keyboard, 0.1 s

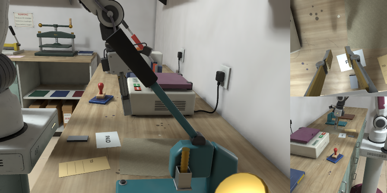R -48 249 686, 17 98 5, 16 3 -99, 36. Camera 345, 1 30 95, 100 -4 0

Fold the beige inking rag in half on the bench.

> d2 f16 s6 k1 e1 j1
